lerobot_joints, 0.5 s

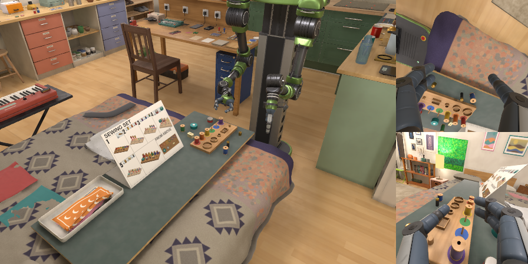R joints -2 -33 114 81 -48 -11, 443 -104 135, 98 20 -6, 21 -94 27, 45, tips 0 -32 146, 12 31 146, -12 31 146. L joints -2 5 122 -14 -89 -162, 517 230 177, 1 0 -100, 94 34 1, 100, tips 0 59 146, 12 -58 146, -12 -58 146. Torso joints 535. Base. Camera 1828 671 1042, -68 -47 -56, -56 83 -1
{"right_j1.pos": -1.9, "right_j2.pos": -33.1, "right_j3.pos": 113.9, "right_j4.pos": 81.1, "right_j5.pos": -48.4, "right_j6.pos": -10.7, "right_grip.pos": 36, "right_thumb_x.pos": 0.0, "right_thumb_y.pos": -31.8, "right_thumb_z.pos": 145.5, "right_index_x.pos": 11.5, "right_index_y.pos": 30.9, "right_index_z.pos": 146.3, "right_middle_x.pos": -11.5, "right_middle_y.pos": 30.7, "right_middle_z.pos": 146.1, "left_j1.pos": -2.2, "left_j2.pos": 5.2, "left_j3.pos": 121.7, "left_j4.pos": -13.9, "left_j5.pos": -88.5, "left_j6.pos": -162.4, "left_grip.pos": 79, "left_thumb_x.pos": 0.0, "left_thumb_y.pos": 58.8, "left_thumb_z.pos": 145.7, "left_index_x.pos": 11.5, "left_index_y.pos": -58.0, "left_index_z.pos": 146.4, "left_middle_x.pos": -11.5, "left_middle_y.pos": -58.1, "left_middle_z.pos": 146.4, "t1.pos": 535.0, "forward.pos": 0.0, "left.pos": 0.0, "turn_left.pos": 0.0}

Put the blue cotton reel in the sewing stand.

{"right_j1.pos": 2.7, "right_j2.pos": -27.1, "right_j3.pos": 113.4, "right_j4.pos": 68.5, "right_j5.pos": -60.7, "right_j6.pos": -21.4, "right_grip.pos": 36, "right_thumb_x.pos": 0.0, "right_thumb_y.pos": -31.3, "right_thumb_z.pos": 145.5, "right_index_x.pos": 11.5, "right_index_y.pos": 31.0, "right_index_z.pos": 146.2, "right_middle_x.pos": -11.5, "right_middle_y.pos": 30.0, "right_middle_z.pos": 146.0, "left_j1.pos": -2.2, "left_j2.pos": 5.2, "left_j3.pos": 121.7, "left_j4.pos": -13.9, "left_j5.pos": -88.5, "left_j6.pos": -162.4, "left_grip.pos": 79, "left_thumb_x.pos": 0.0, "left_thumb_y.pos": 59.1, "left_thumb_z.pos": 145.7, "left_index_x.pos": 11.5, "left_index_y.pos": -58.3, "left_index_z.pos": 147.1, "left_middle_x.pos": -11.5, "left_middle_y.pos": -58.3, "left_middle_z.pos": 147.1, "t1.pos": 535.0, "forward.pos": 0.0, "left.pos": 0.0, "turn_left.pos": 0.0}
